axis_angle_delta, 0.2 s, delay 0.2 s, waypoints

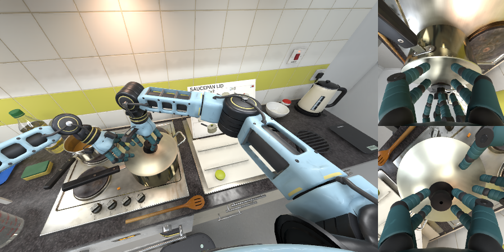R 485 56 197, 0 0 -100, 59 81 0, 38, tips 19 -27 131, 19 28 131, -19 27 131, -19 -27 131. L 487 146 166, -2 -57 -82, 100 -4 0, 37, tips 18 26 130, 19 -28 130, -19 -28 131, -19 28 131. Base. Camera 129 -21 617, 68 -19 -70, -26 -97 0

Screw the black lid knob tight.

right position: 0.1 0.2 0.0; rotation: -0.03 0.12 0.99 1.5; gripper: 3.2; thumb: 0.0 0.5 0.0; index: 0.0 -0.5 0.0; middle: 0.0 -0.4 0.0; ring: 0.0 0.4 0.0
left position: 0.0 0.0 -0.8; rotation: -0.56 -0.48 -0.68 0.3; gripper: 4.1; thumb: 0.0 0.2 0.1; index: 0.0 0.0 0.1; middle: 0.0 0.0 0.0; ring: 0.0 0.0 0.0
base: 0.0 0.0 0.0
